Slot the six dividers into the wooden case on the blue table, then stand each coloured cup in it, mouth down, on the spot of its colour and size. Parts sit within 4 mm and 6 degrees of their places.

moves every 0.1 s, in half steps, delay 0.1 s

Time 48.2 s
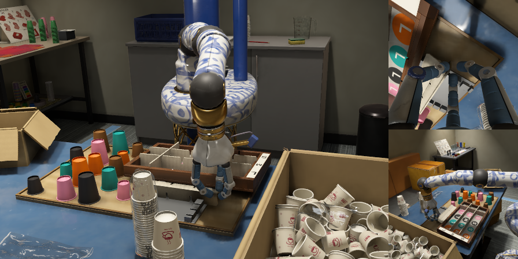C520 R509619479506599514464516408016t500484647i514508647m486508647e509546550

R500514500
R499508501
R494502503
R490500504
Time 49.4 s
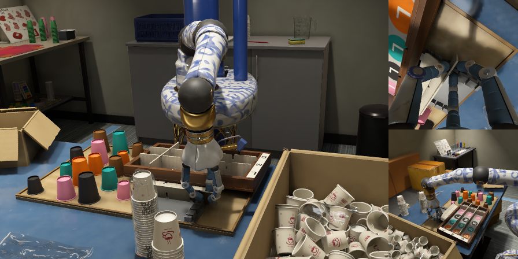C520 R503621481506599514464515408017t500484647i514508647m486508647e510542551

R504500504
hold
hold
hold
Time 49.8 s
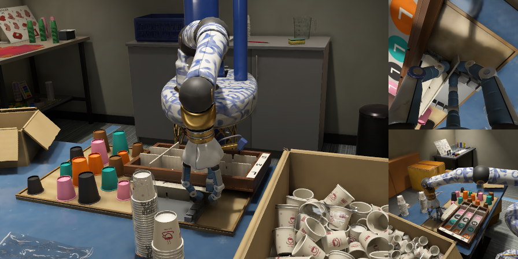C520 R503621482506599514464516408017t500484647i514508647m486508647e511541551

Rt500505501i498499500m503499500
Rt500506500
Rt500506500
Rt500508498m501499500
Rt500509497
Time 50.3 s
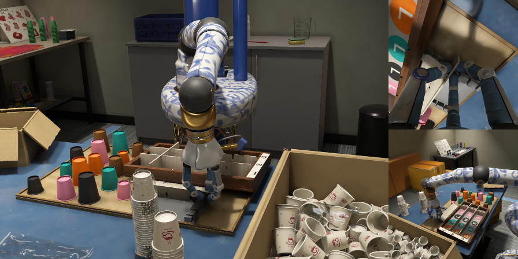C520 R503621482506599514464516408010t500490647i512507647m488507647e511541551

Rt500510496
Rt500511495
Rt500512493i499499499
Rt500513492i499498498m500498499
Rt500514492i499497499m500497499
Rt500514492i499496499m500496499
Ri499495499m500495499
Ri499494499m500494499
R499498499
R499498501
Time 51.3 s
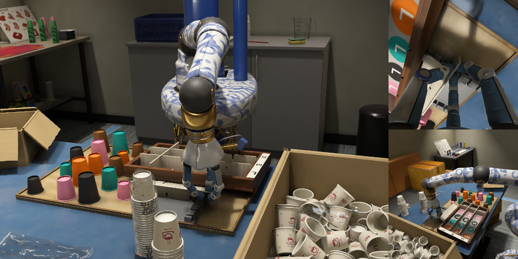C520 R503621482506599515464516408007t500493646i512507647m488507647e511540551

hold
R500496500i500499500m500499500
R499494499i500498499m500498500
R499490499t500512493i500497499m501497500
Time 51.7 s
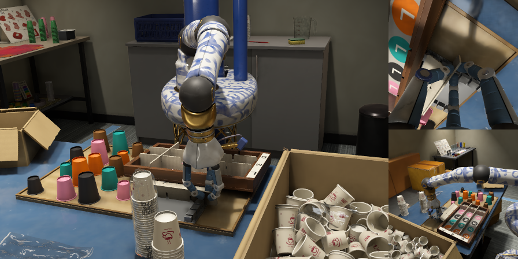C520 R503621483506599515464516408008t500494646i512508647m488509647e511540552

R499488499t500509495i500495499m501494499
R499486499t500508496i500493499m501492499
R500486497t500507496i499492498m501492497
R500486497
